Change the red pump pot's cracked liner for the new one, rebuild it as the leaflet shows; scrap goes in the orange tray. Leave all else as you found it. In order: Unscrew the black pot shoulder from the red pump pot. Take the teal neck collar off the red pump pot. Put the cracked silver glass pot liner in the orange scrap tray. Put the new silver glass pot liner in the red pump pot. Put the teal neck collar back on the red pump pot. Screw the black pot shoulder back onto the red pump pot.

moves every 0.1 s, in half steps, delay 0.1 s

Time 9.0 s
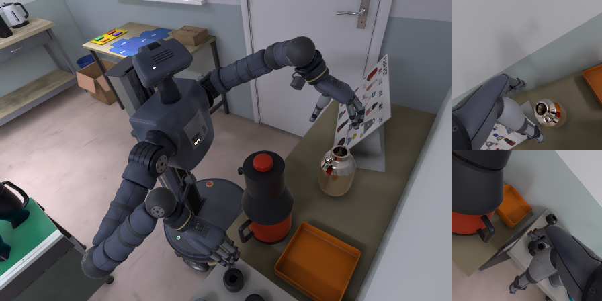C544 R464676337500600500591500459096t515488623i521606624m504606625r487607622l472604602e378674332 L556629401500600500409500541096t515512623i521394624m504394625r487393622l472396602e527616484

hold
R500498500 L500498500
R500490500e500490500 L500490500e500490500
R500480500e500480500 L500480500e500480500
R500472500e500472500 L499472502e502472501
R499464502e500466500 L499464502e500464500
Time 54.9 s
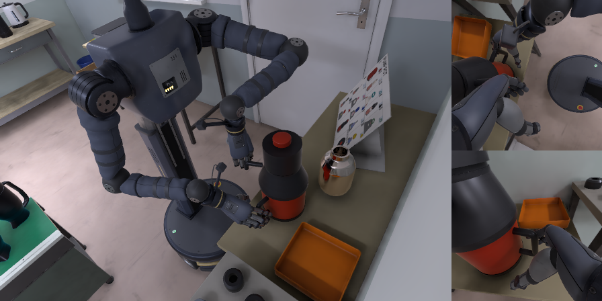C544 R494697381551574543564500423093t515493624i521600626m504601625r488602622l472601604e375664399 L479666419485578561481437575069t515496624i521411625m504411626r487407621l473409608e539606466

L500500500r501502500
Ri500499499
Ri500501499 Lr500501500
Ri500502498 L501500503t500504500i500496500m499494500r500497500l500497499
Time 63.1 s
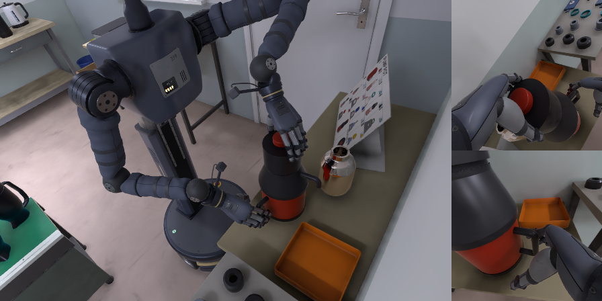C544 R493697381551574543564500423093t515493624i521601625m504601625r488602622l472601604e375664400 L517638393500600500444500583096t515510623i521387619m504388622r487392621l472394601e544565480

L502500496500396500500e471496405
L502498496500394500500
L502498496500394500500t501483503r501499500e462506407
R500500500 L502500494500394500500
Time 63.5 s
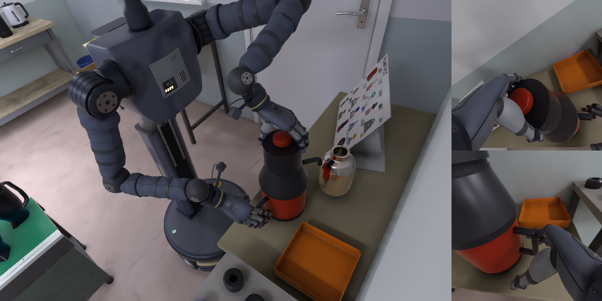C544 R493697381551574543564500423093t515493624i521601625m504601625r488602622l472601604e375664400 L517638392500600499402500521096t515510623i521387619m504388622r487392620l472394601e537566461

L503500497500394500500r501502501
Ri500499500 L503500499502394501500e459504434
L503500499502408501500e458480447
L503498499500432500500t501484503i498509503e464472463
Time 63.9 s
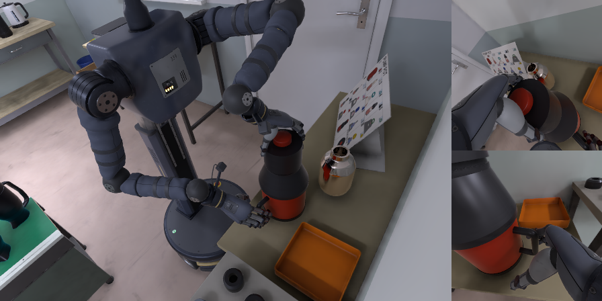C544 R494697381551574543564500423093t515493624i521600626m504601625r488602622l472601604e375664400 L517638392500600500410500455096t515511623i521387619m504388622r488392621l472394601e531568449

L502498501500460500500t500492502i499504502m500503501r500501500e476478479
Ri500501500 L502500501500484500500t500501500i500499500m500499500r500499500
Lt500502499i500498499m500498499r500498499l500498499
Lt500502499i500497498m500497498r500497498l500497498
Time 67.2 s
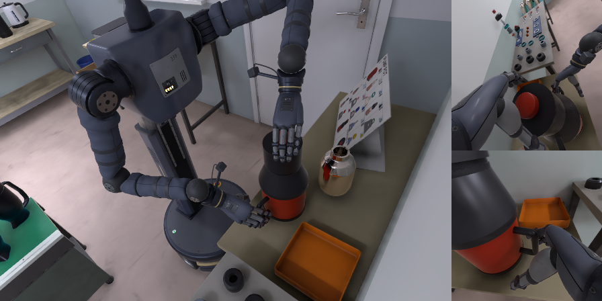C544 R494697382551574543564500423093t515493624i521601625m504601625r488602622l472601604e375664400 L518634392500600500533500594096t515527614i521379615m504379616r488378612l472382591e545564489

L500500500500580500500
L500500500500590500500
L500500500500598500500e492538429
L498500499500602500500
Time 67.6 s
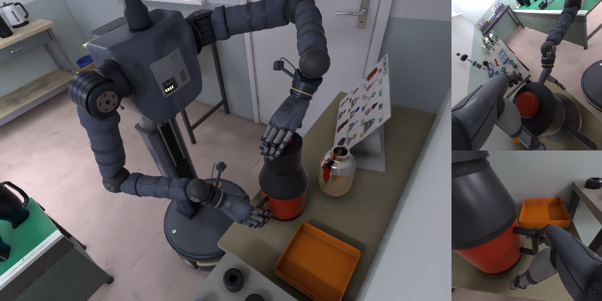C544 R494697382551574543564500423093t515493624i521601625m504601625r488602622l472601604e375664400 L518634392500600500582500558096t515527614i521379615m504379616r488378612l472382591e546578483

L498498499500604500500
L498500499501594498500e471510411
L500500500501580498500
L504510502501562498500
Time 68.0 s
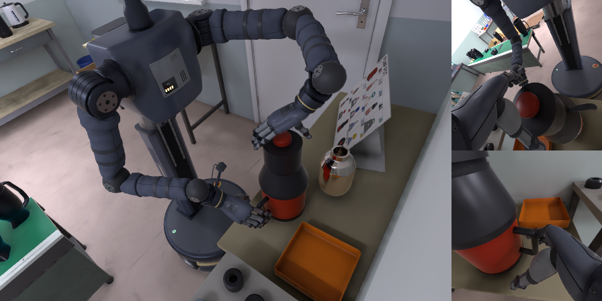C544 R494697381551574543564500423093t515493624i521601625m504601625r488602622l472601604e375664400 L518633392499600500600501490096t515527615i521379615m504379616r488378612l472382591e542582466

L506524501501546498500e479504458
L506526501501530498500
L504522500501520498500
L500514500
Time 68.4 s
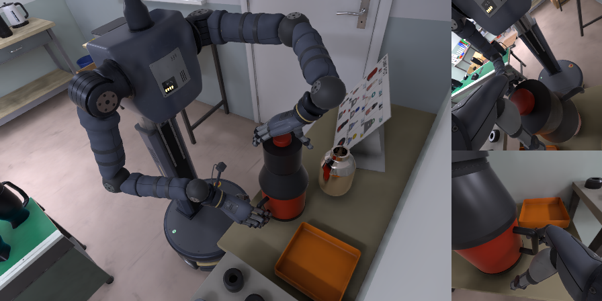C544 R494697381551574543564500423093t515493624i521601625m504601625r488602622l472601604e375664400 L519638392500600500591500459096t515527614i521379615m504379616r488378612l472382591e537584455

hold
L500500500500500500500
Lt500498501i500503502m500503502r500503502l500504503
Lt500495503i500504503m500505503r500505503l500505505
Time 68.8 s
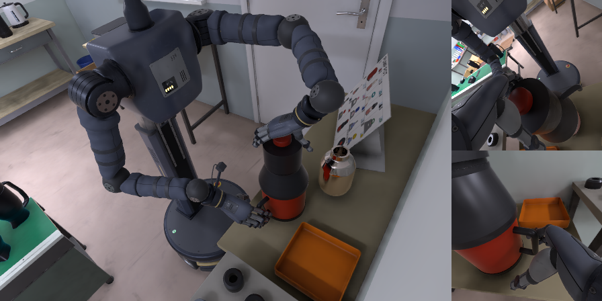C544 R494697381551574543564500423093t515493624i521601625m504601625r488602622l472601604e375664400 L519639392500600500591500458096t515527615i521380615m504379616r488379612l472383592e536584455

Li500504503m500505504r500504503
Li500504503m500504503r500504503l500504504
Li500505503m500504503r500504503l500505504
Lt500499501i500499500m500505503r500504503l500505503
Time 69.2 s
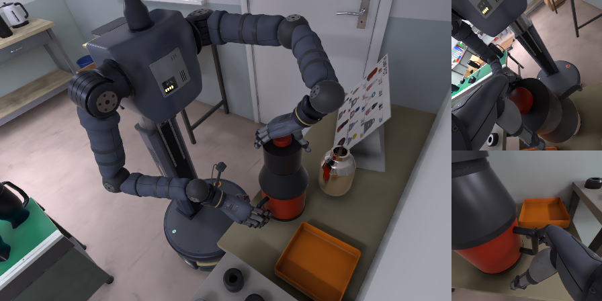C544 R493697381551574543564500423093t515493624i521601625m504601625r488602622l472601604e375664400 L519639392500600500591500458096t515522618i521384618m504384620r488384616l472388597e536584455

Lt500498501i500499499m500505503r500505503l500507505
Lt500497502m500505503r500505503l500507505
Lt500497502m500501500r500505503
Lt500497502r500505502l500503502
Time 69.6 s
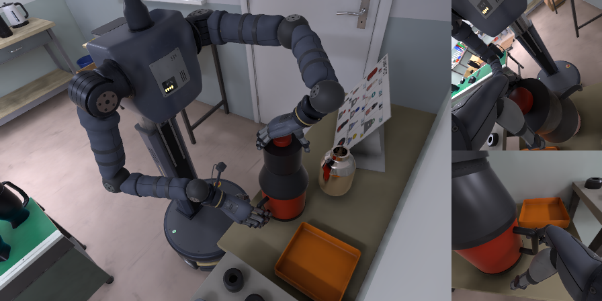C544 R493697381551574543564500423093t515493624i521601625m504601625r488602622l472601604e375664400 L519639392500600500591500458096t515519620i521383617m504388623r488390620l472398604e536584455

Lt500495503r500505501l501500500
Lt500494503r500505501
Lt500494502m500501500r500501500l500504502
Lt500479505i500508503m500506501r500497499l499495497
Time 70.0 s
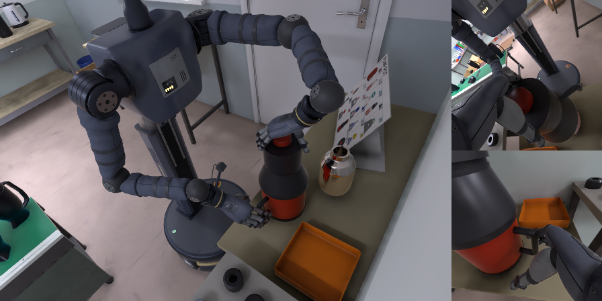C544 R493697381551574543564500423093t515493624i521601625m504601625r488602622l472601604e375664400 L519639392500600500591500458096t515518621i521383617m504387622r488394621l473399604e536584455

Lt501457504i499519506m500513502
Lt502440497i499529507m500520502r500499500
Lt502444497m500521503r500507502
Li499529506m501523502
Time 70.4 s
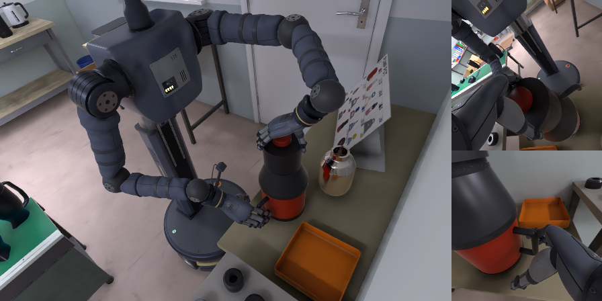C544 R494697381551574543564500423093t515493624i521601625m504601625r488602622l472601604e375664400 L519639392500600500591500458096t516507624i521385618m504387622r487391620l471394601e536584455

Lr501508502
Lr501507502
hold
L497502501500498500500
L497502501500484500500t501446496r501505501
L498502504500466500500
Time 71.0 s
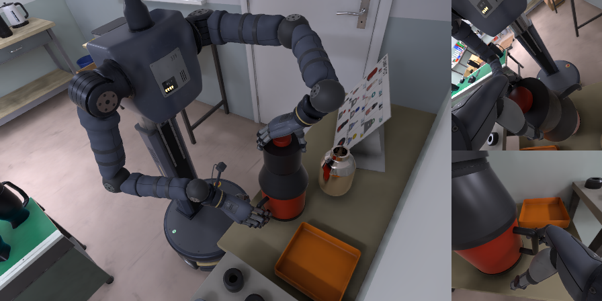C544 R494697381551574543564500423093t515493624i521601625m504601625r488602622l472601604e375664400 L519639392500600500591500458096t516508624i521386618m504387622r487392621l471394601e536584455

L498502504500440500500
L499502502500420500500r500506502e534498573
L499502502500408500500
L497502501498404499500e528486591
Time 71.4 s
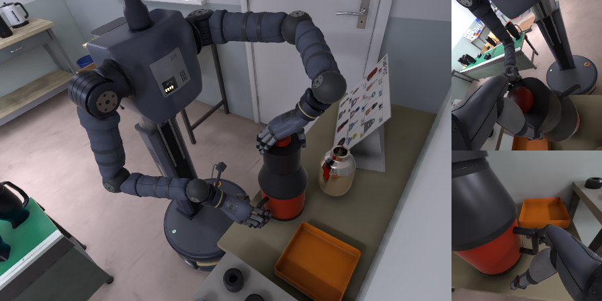C544 R494697381551574543564500423093t515493624i521601625m504601625r488602622l472601604e375664400 L519639393500600501600500496096t516508623i522386618m504387622r488392620l471394601e541584465

L497502501498404499500
L497502501500406500500t500447497i498529507m500524503r501504501
L496502498500408500500e507456564
L496502498500410500500e499432543
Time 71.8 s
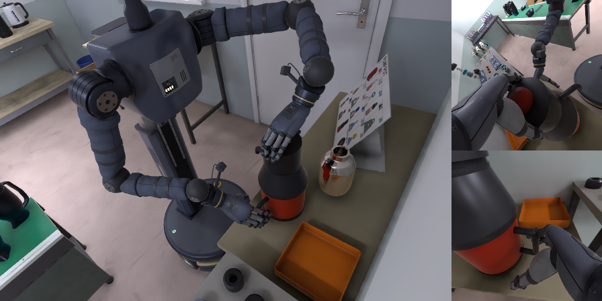C544 R493697382551574543564500423093t515493624i521601625m504601625r488602622l472601604e375664400 L519638393500600501580500561096t516508623i522386618m504387622r487392621l471394601e546581483

L496502498500420500500
L496502498500432500500e487426505
L497502497500438500500r501506501
Ri501499501 L497502497500440500500e485446489
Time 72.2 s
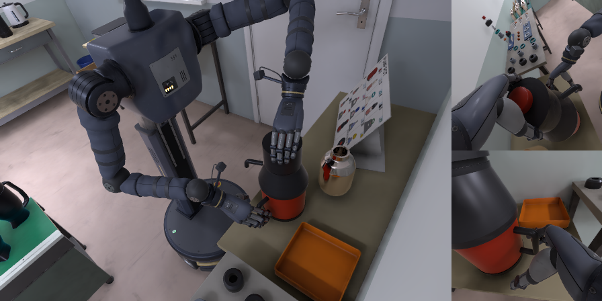C544 R493697382551574543564500423093t515493624i521601625m504601625r488602622l472601604e375664400 L518638394500600500533500594096t515508623i522386618m504387622r488392621l471394601e545567489

L494504498501440498500e497492492
L497504497501440498500e508530492
L499502497500432500500e508540482
L498502495500418500500t504448497
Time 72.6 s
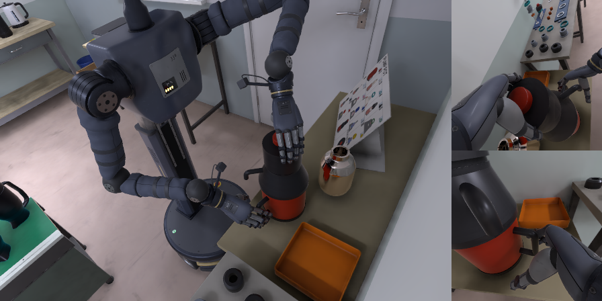C544 R494697381551574543564500423094t515493624i521602625m504601625r488602622l472601604e375664400 L517638393500600500490500600096t513508623i521386618m504387622r487392620l471394601e544563488

Ri500498500 L496502494501408498500
L499502493501404498500e483496419
L499502493500406500500
L501502494502406501500e470496409
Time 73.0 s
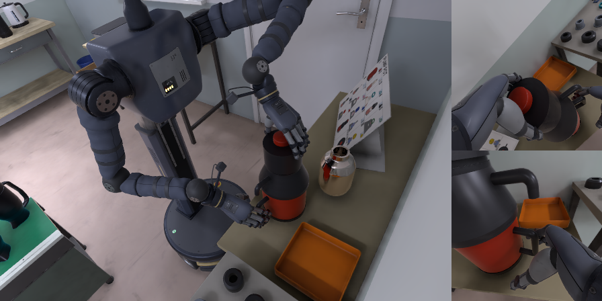C544 R493697382551574543564500423093t515493624i521599626m504601625r488602622l472601604e375664400 L517638393499600499433500575096t514508623i521386618m504387622r487392620l471394601e543566477

L502502496503404499500e464494408
L502502496503404499500e459496413
L502502494502406501500
L503502497500406500500
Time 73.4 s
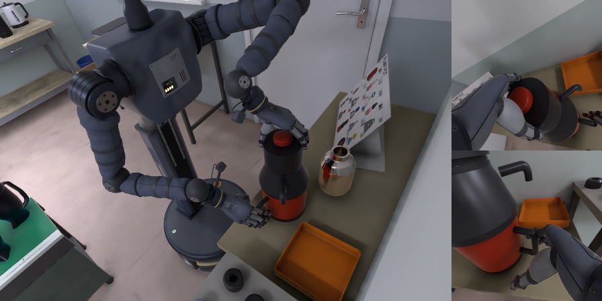C544 R493697381551574543564500423093t515493624i521600626m504601625r488602622l472601604e375664400 L517638392500600499400500507096t515508623i521386618m504387622r487392620l471394601e534566456

L505502498500406500500e466516442
Ri500501500 L504502500502406501500e457486444
L503502499502416501500e456468455
L503502499502436501500m500525502r500499500
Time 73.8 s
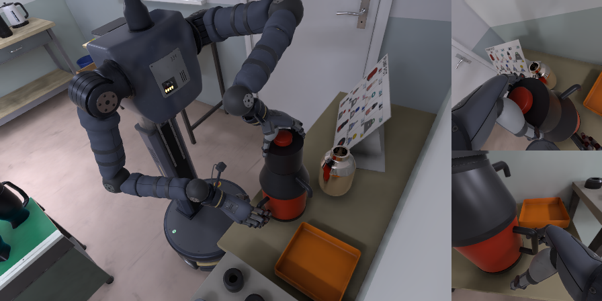C544 R493697381551574543564500423093t515493624i521600626m504601625r488602622l472601604e375664400 L517638391500600499414500450096t515508623i522386618m504387622r488392620l471394601e529566447

L502502501500460500500e486500483
L503502503500482500500t502449497r501507502
Ri499499500 Lr501509502
hold
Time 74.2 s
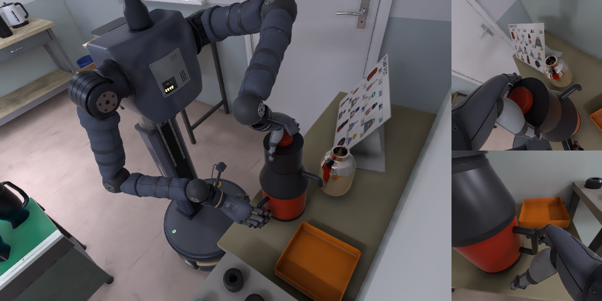C544 R494697381551574543564500423094t515493624i521601625m504601625r488602622l472601604e375664400 L518638391501600500434500425096t516508623i521386618m504387622r487392621l471394601e524564443

Lr501499500
R498492495 L501496503
R492480483500502500500 L501484503t500449497r501507502e495482502
R488464473i501501500 L502468501e488464502
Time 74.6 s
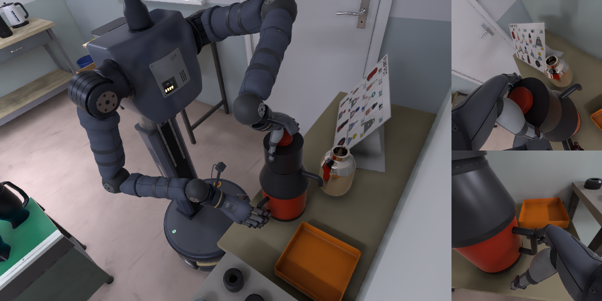C544 R493696381551574543564500423093t515493624i520600625m504601625r488602622l472601604e375664399 L518637391500600500434500425096t516508623i521386618m504388622r488391621l471394601e525564443

R485452465497500501500 L500452500r501506502e485454504
R494440469492494503500t500504501i500498500m500499500r500497500l500498501 L497436501e482444507
R511436479486486507500t500516502i500491501m500496500 L498416499t499449497m501525502r501504501e477434514
R531432494481480509500t500506501i500497501m500499500 L500400500r501502500e471428516
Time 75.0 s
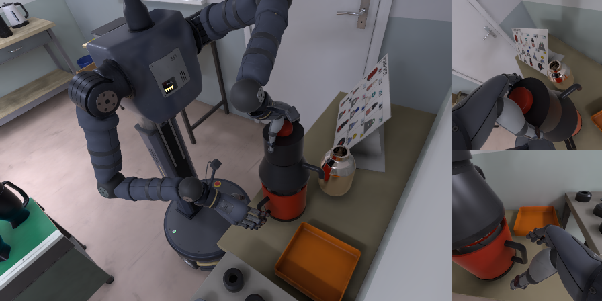C544 R491686374549577541566498425090t515495625i521599626m504601625r488600622l472600605e373663393 L518627391500600500434500425096t516508623i521386618m503388622r487392621l471394601e522555444

R543436507479476513500t500517501i500492501m500495500 L502394501e466428518
R548440514477474514500t500492498i500503499m500499500 L499392502r501506502e468436519
R548442514477474514500 L499392502t500450497r501509502e475450518
R547442516477474512500 L507398509e475448526
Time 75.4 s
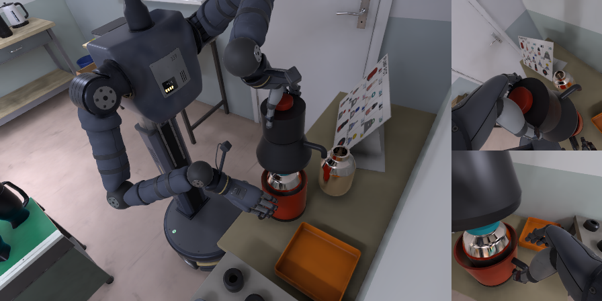C544 R500673375534587535578494438077t515503626i521595626m504597625r488599622l472599605e386662381 L518604391500600500434500425096t515508623i521386618m504387622r487392621l471394601e515541448

R549444519477474512500m500501500 L517406527500504500500m501526502r501505501e467434540
R547446522475472513500t500499500 L531426550500506500500r501507502e480434561
R543450527475472513500 L546458574500510500500e511454581
R538456534477474512500 L556486587500512500500e535474591
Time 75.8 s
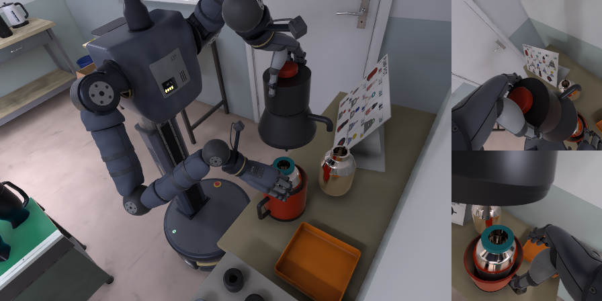C544 R509661378519595524590493456088t515495624i521598625m504598625r488599622l472599605e405658371 L522587398500600500432500427096t515508623i521386618m504387622r487392621l471394601e510528457

R535464539477474514500 L559498591500512500500e539488595
R531466544477474514500 L557500590500512500500t499450497r501506502e537494596
R525470548477474512500e571462487 L555502589502510501500e532500597
R520476545480476511500e559458480 L555500589503510499500t499450498r501505501e528506597
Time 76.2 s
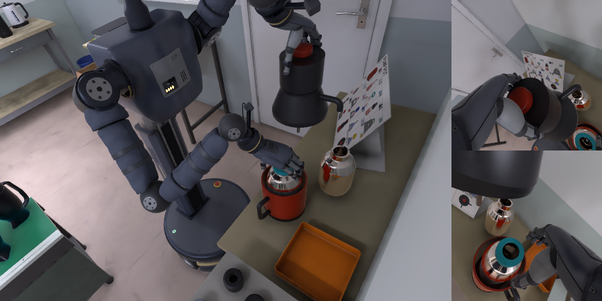C544 R516654386506599510597497476087t515495624i521598625m504598625r488599622l472599605e423651367 L535587418500600499425499434096t515508623i521386618m504387622r487392621l471394601e518524477

R513484536483482508500e543458475 L555500589501512498500r501503501e525512598
R508490523489490504500e526470481 L556500587500512500500e522518601
Re510486491 L555502589500512500500r501505501
L552500586501510498500e520536596
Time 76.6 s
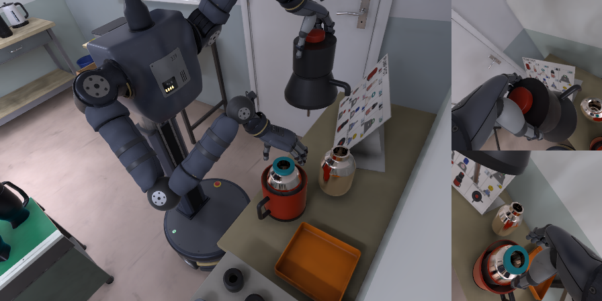C544 R519651393500600500599500487087t515495624i521598625m504598625r488599622l472599605e432642362 L548587437500600500420499440096t514508623i521386618m504387622r487392621l471394601e524527498

L547500577501510498500e515540585
L539500561500508500500t500450498r501507502e507532569
L527500542502506501500r501508502e502520546
L514498523
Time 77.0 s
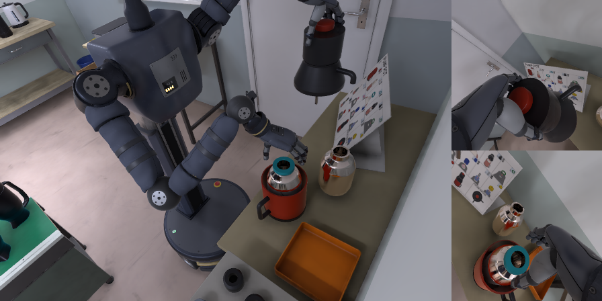C544 R519651393500600500599500487087t515495624i521598625m504598625r488599622l472599605e432642362 L558588453499600500415499447096t514508623i521386618m504388623r487393621l471394601e527535519

R498500499 L503496508501500498500i498528506r501506502
hold
hold
Lt501450498m501527503r501503501
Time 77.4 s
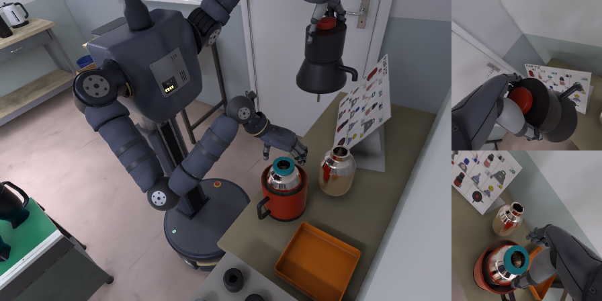C544 R518651393500600500599500487087t515495624i521598625m504598625r488599622l472599605e432642362 L559588454500600500415500447096t514508623i521386618m504388623r487392621l471394601e527536521

hold
R500506500 L500498500
R502518501
R502526501t500502500i500499500r500496500l500498501
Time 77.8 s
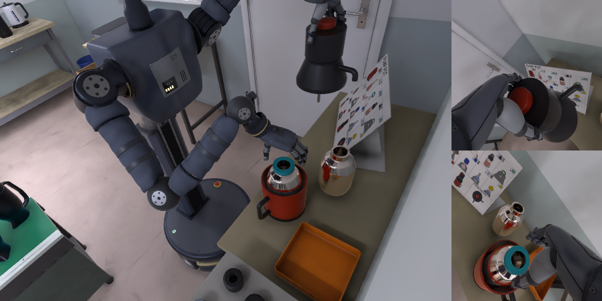C544 R519653393500600500599500487087t515495624i521598625m504598625r488599622l472599605e432643363 L559588454500600500415500447096t514508623i521386618m504388623r487392621l471394601e527536520

R499528502t500508501i500496501m500498500l500497502
R499526502t500502500i500499500m500499500l500499501
R500524500t500506501i500496501m500497500l501498501
R498516499t500499500i500499500
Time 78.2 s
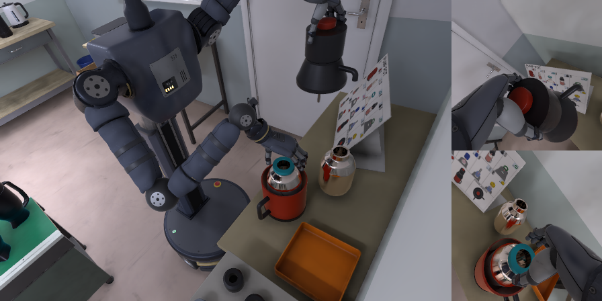C544 R519658393500600500599500487081t515500625i521595626m504597625r488595622l472597606e430645363 L559588454500600500415500447096t514508623i521386618m504388623r487392621l471394601e527536520

Rt500504500m500499500
Rt500508500i500497500m500498500
Rt500500499i500500499m500497500r500497500l500497501
R500500500t500506499i500492499m500488500r500488500l500490502
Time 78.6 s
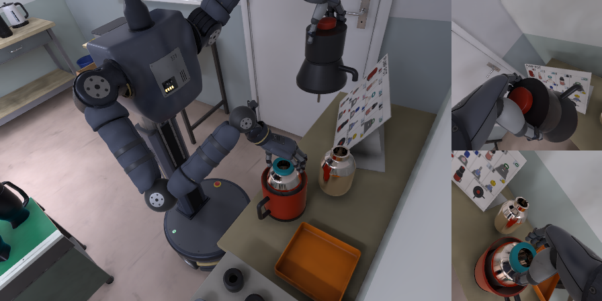C544 R519659393500600500599500487073t515506625i521593626m504595625r488595622l473595607e429645363 L559588454500600500415500447096t514508623i521386618m504388623r487392621l471394601e527536520

Rt500509500i500490500m500488500r500488500l500490502
Rt500511500i500488500m500488500r500488500l500492501
Rt500502500i500500501m500501500r500497500l500498500
Rt500508500i500499500m500500499
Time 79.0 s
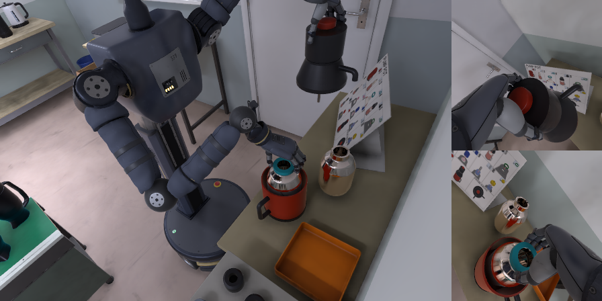C544 R519659393500600500599500487062t515508625i521585626m504585626r488581622l473584609e429645363 L559588454500600500415500447096t514508623i521386618m504388623r487392621l471394601e527536520

Rt500514499i500496500m500498499
Rt500514499i500494499m500496499
Rt501514499i500492500m500494500r500499500l500499500
Ri499491500m500493500r500498500l500498500
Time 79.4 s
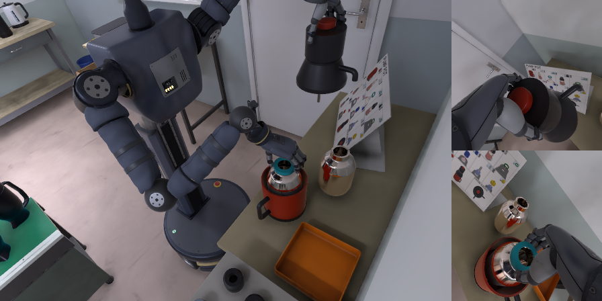C544 R519659393500600500599500487062t515510624i521586625m504587625r488582622l473584609e429645363 L559588454500600500415500447096t514508623i521386618m504388623r487392621l471394601e527536520

hold
Rt500514499
hold
R500496500
R500482500
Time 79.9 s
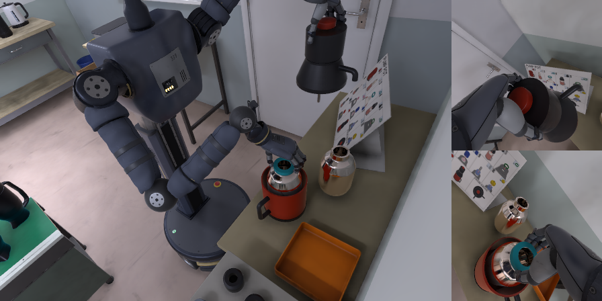C544 R519659393500600500599500487061t515510624i521586626m503587626r488581622l473582609e429645363 L559588454500600500415500447096t514508623i521386618m504388623r487392621l471394601e527536520

R498466499
R493460491500502500500
R485464474499506502500 Lt502450498i497529506
R471480446499512502500
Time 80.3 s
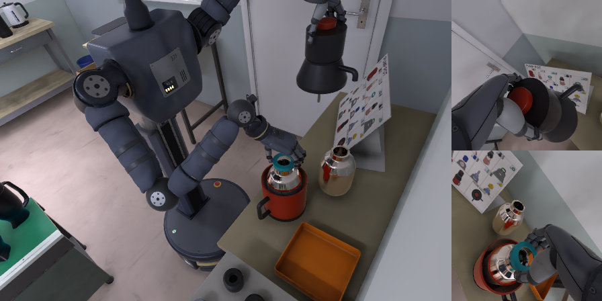C544 R518653392500600500599500486061t515510624i521586626m503587626r488581622l473582609e431643363 L559588454500600500415500447096t514508623i521386618m504388623r487392621l471394601e527536520

R459500423500518500500
R451514411500522500500
R447522410500522500500
R448540419500522500500
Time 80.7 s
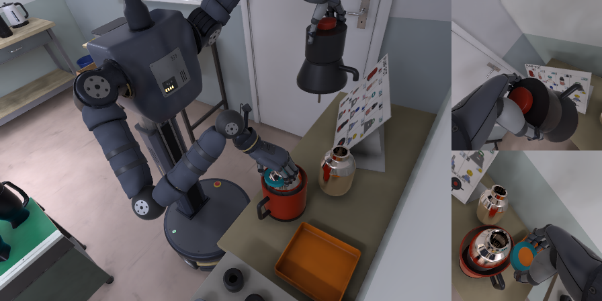C544 R508654373500600500596500471061t515510624i521586626m503587626r488581622l473582609e418644355 L559588454500600500415500447096t516508623i520386618m504388623r487392621l471394601e527536520

R449560432500520500500
R451578453500516500500
R454590469500512500500
R460598481500510500500e430516511
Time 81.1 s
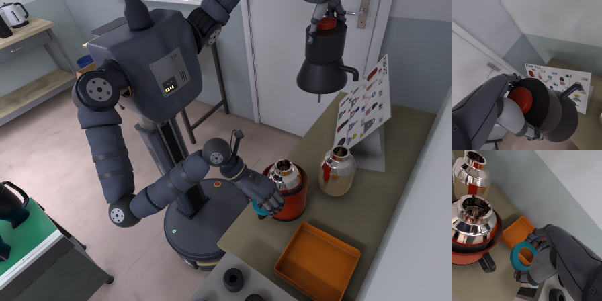C544 R499667363500600500592500460061t515510624i521586626m503587626r488581622l473582609e405647354 L559588454500600500415500447096t516508623i520386618m504388623r487392621l471394601e527536520

R462600488500508500500
R463602490500506500500
R465602491500506500500
R473598493500506500500 Lt499450498i499529506r501502500
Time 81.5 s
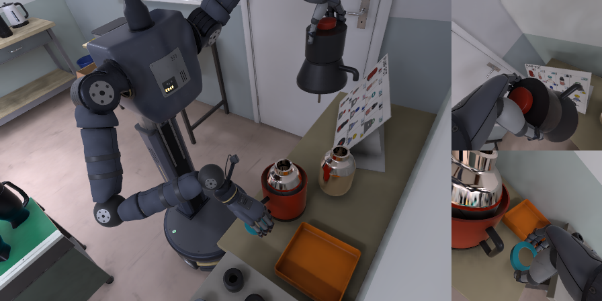C544 R491689360500600501589500455061t515510624i521586626m503587626r488581622l473582609e391650358 L559588454500600500415500447096t516508623i520386618m504388623r487392621l471394601e527536520

R480592496
R490574498498502499500t499514499m501494499 Lr501503501
R496554498 Li499528506r501507502
R500534500
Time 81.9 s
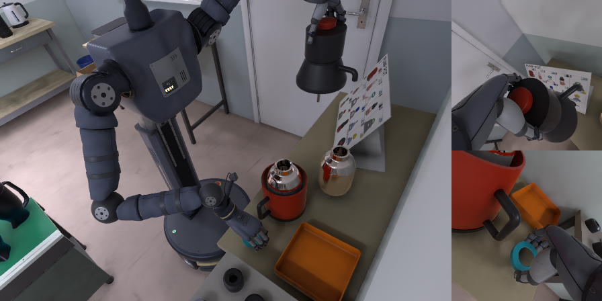C544 R487706359500600500588500453061t515510624i521586626m504587626r488581622l473582609e385653363 L559588454500600500415500447096t515508623i521386618m504388623r487392621l471394601e527536520

R499522502t499511499i500494499m501495499 Lr501503501
R499512502t500504500i500498500m500498500
Rt500499500i500501500m500501500r500501500l500501500
Rt501498500i500502500m500502500r500503500l500503500
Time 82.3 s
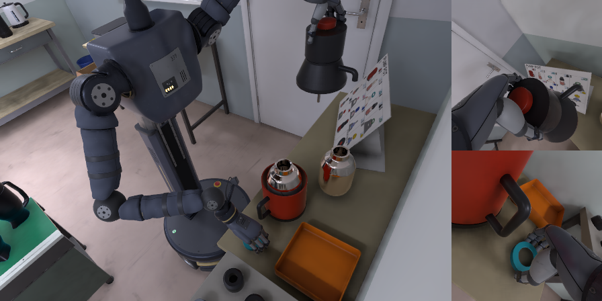C544 R487711359500600500588500453063t514508624i521587625m504587625r488581622l473583609e385654365 L559588454500600500415500447096t515508623i521386618m504388623r487392621l471394601e527536520

Rt501497500i500503500m500504500r500504500l500504500
Rt500496500i500504500m500504500r500505500
Rt500490500i500509500m500509500r500514500l500510498
Ri500507500m500509500
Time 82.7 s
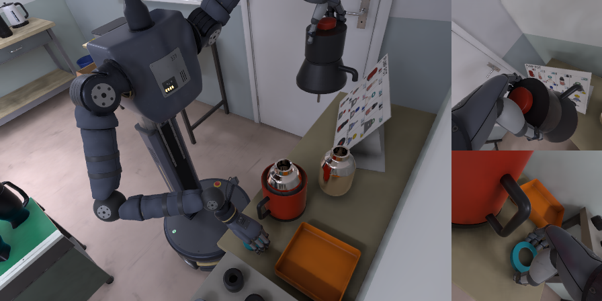C544 R487711359500600500588500453071t515505624i521590626m504591625r488586622l472587609e385654365 L559588454500600500415500447096t515508623i521386618m504388623r487392621l471394601e527536520

Rm500507500
Rm500501500l500503499
Rm500498500l500502499
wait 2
R498482499
